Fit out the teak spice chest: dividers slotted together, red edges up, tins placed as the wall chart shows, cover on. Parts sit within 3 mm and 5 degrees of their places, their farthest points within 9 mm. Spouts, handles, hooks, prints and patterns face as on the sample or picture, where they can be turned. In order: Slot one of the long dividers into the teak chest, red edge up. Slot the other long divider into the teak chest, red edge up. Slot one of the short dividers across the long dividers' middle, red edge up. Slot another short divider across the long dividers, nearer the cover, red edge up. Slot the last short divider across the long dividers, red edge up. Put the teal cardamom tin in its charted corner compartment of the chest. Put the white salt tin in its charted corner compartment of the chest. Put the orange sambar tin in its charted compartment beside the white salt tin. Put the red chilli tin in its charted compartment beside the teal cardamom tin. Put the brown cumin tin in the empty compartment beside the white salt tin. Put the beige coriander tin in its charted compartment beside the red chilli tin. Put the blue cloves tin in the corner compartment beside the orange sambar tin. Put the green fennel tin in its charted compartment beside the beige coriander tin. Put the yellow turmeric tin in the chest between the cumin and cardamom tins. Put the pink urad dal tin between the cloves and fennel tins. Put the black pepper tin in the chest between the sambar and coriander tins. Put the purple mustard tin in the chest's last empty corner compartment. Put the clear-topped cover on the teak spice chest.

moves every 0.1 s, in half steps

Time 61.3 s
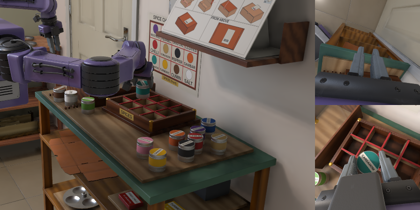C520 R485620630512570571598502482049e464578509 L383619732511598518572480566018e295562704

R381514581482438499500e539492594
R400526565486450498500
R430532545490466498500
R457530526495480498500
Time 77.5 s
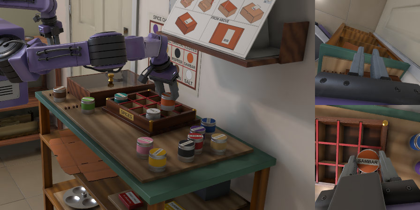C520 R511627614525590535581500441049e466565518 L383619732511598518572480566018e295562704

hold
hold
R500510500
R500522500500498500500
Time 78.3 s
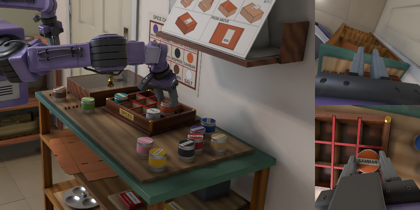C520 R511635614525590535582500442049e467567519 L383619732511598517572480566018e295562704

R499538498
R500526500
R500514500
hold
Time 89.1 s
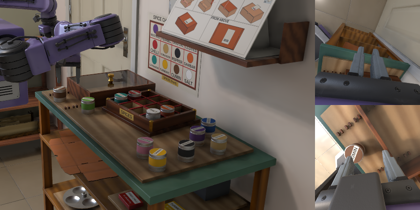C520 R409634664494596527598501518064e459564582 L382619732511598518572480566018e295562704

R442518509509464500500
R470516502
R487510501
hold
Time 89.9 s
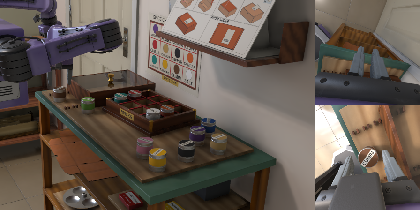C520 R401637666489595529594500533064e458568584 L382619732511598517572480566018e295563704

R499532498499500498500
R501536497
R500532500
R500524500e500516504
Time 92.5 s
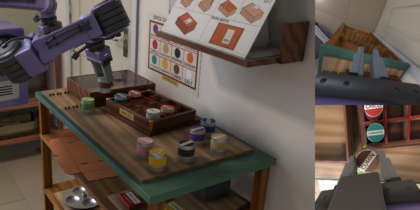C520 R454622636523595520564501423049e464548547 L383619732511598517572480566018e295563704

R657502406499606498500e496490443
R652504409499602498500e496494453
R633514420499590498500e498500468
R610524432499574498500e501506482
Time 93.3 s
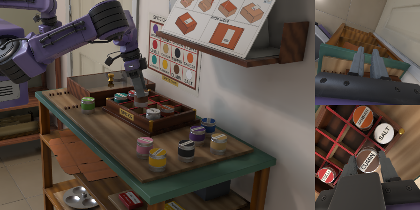C520 R487627616531595497491500400049e464549538 L383619732511598517572480566018e295563704

R504504498
hold
hold
R500510500
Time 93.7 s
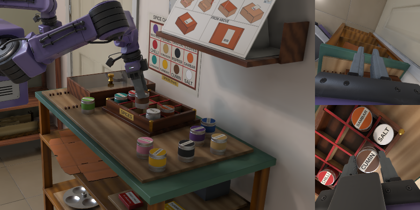C520 R488628615531595497490500401049e464549538 L383619732511598517572480566018e295563704

R500522500
R502538499
R502550499e511522510
R499554498e511524510
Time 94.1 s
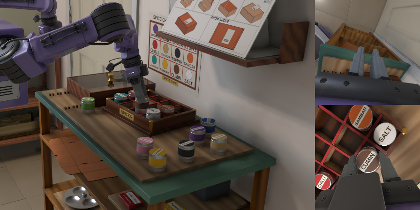C520 R488633615531595497490500401049e465550539 L383619732511598517572480566018e295563704

R499550498e510522508
R499538498e508516507
R500526500e505512506
hold
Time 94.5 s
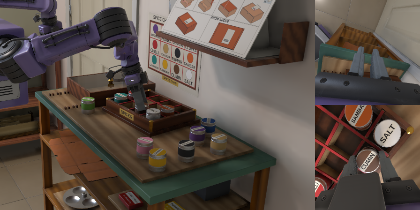C520 R488639615531595497490500401049e467553540 L383619732511598517572480566018e295562704

hold
hold
R500502500500500500515
hold
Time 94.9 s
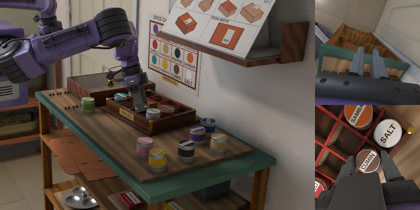C520 R488640615531595497490500401064e467554540 L382619732511598517572480566018e295563704

hold
hold
R499498498
R499488498
R501476497
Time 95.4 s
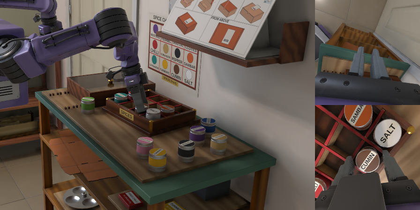C520 R488639615531595497490500401064e467554540 L383619732511598517572480566018e295563704

R510464493503494501500
R519458485507486501504
R540466467512472503500
R559480451517460503500e498550384
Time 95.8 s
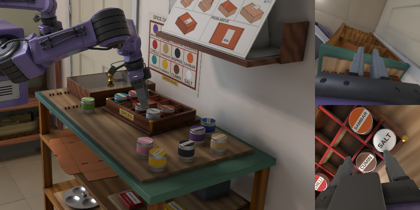C520 R491633613530595503499504400068e466553534 L382619733511598517572480566018e295563704

R579492433521448502500
R594498422523438498500
R603500413524434496500
R604500411523432492500
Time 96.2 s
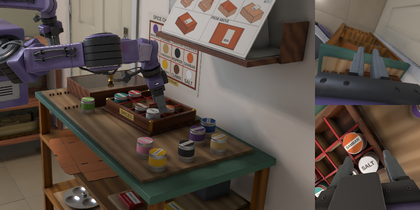C520 R506633601525594524530516406068e464565513 L383619732511598517572480566018e295563704

R606500410518434487500
R606500410517434484500
R608500409513436481500
R609500411512438477500
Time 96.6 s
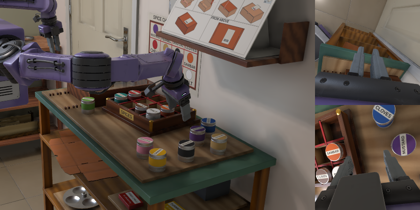C520 R522633587520589541562520424068e458574501 L383619732511598517572480566018e295563704

R609500411508440474500
R607500412505440473500
R605498413503442472500
R601498417500446471500
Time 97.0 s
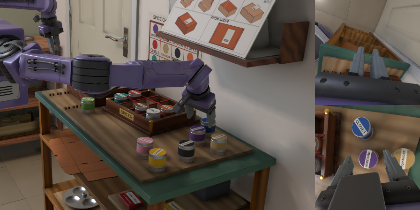C520 R539633573518585550584513448068e458575500 L383619732511598517572480566018e295563704

R590504426497454473500
R574508440496464477500
R551514457496474482500
R533518472497484488500
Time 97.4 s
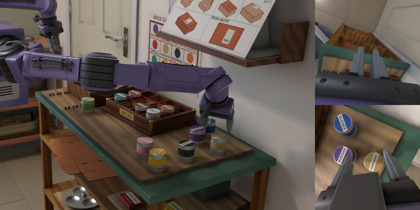C520 R550634564517584552594502465068e462576506 L383619732511598518572480566018e295563704

R518516485
hold
hold
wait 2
R499508498
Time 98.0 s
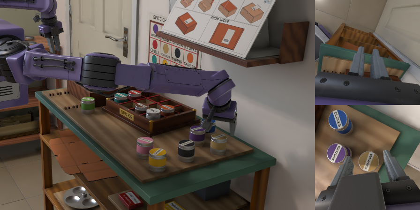C520 R551636563518584552595500468068e463576508 L383619732511598517572480566018e295563704

R499518498
R499528498
R499532498
R499530498
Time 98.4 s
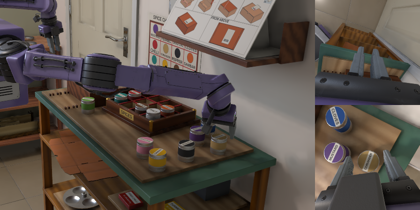C520 R551640562518584551595500468068e463577508 L383619732511598517572480566018e295563704

R500522500e500512500
hold
R498506501500500500472
hold
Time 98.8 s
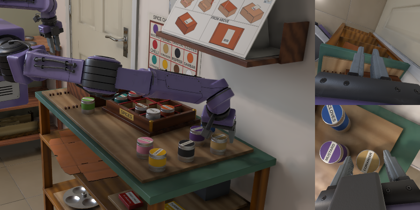C520 R551642562518584552595500468060e463578508 L383619732511598517572480566018e295563704

hold
hold
R500498500
R499490498502498499500
R499474498505500498500
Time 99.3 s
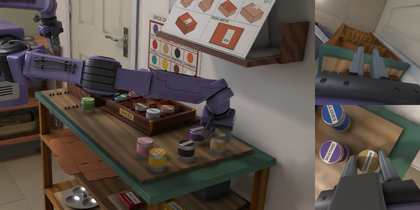C520 R551642562518584551595500468049e463578508 L383619732511598517572480566018e295563704

R497444497510500493500
R491416500515504489500
R480400509518510487500
R466400526518520487500
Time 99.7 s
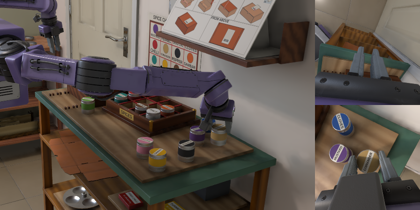C520 R550632562523580556594497466049e460577502 L383619732511598517572480566018e295562704

R451420551515532489500
R435444576509544491500
R425468596505554496500
R417484608502560499500
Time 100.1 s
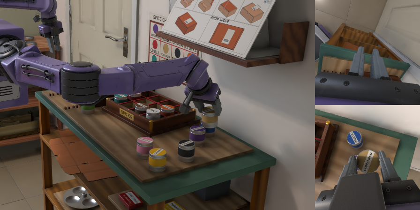C520 R541622571538575554585495447049e453579493 L383619732511598518572480566018e295562704

R413492614501564502500
R412494617501566502500
R414496616501566502500e549464564
R413496614501568502500e558448590
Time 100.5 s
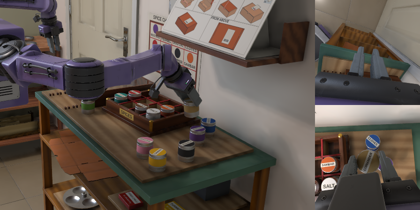C520 R528621589553576537562495422049e456576497 L383619732511598518572480566018e295562704

R413498614500568504500e565438620
R415498613501568506500e563430643
R416498611501568506500e553426660
R414500611501568508500e538428676
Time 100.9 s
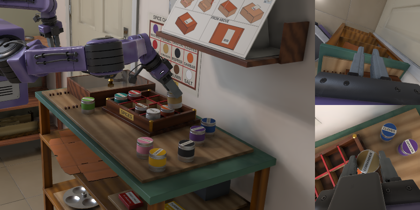C520 R515621607560578516531496405049e466566516 L383619732511598518572480566018e295562704

R414498611503568507500e521434686
R414498610504568509500e501442691
R415498607504566509500e483452686
R418502601504562509500e470464672
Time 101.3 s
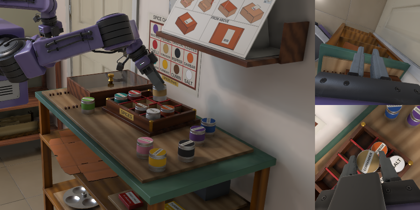C520 R502621624559581495494498400049e468556545 L383619732511598518572480566018e295562704

R428514588506554508500e467482645
R440526571506544508500e469498620
R459532550504530505500e477508581
R476530529503518503500
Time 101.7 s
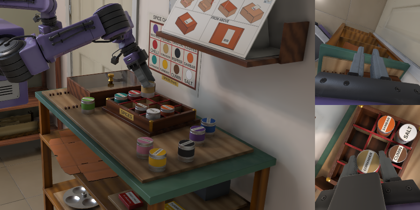C520 R492624636552583482469499405049e463554566 L382619732511598517572480566018e295562704

R489522514
hold
hold
R498500501500502500500
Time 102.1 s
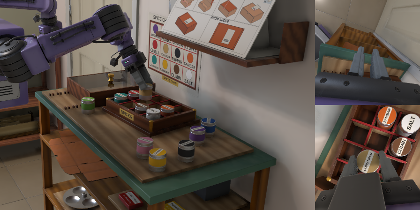C520 R491627638551584481465500406049e462555569 L383619732511598518572480566018e295562704

hold
hold
hold
R502510499
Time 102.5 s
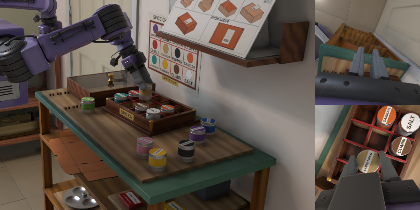C520 R491627638551584480464500407049e462555569 L383619732511598517572480566018e295562704

R501522497
R501538497500498500500
R499548498e507526506
R500552500
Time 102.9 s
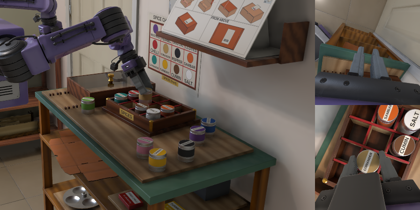C520 R491632638551584481465500406049e463557570 L383619732511598517572480566018e295562704

R500550500
R500538500
R499526498
R500514500
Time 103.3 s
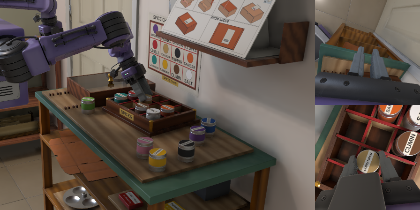C520 R491638638551584481465500406049e463561571 L383619732511598517572480566018e295563704

hold
hold
hold
R500500500500500500514
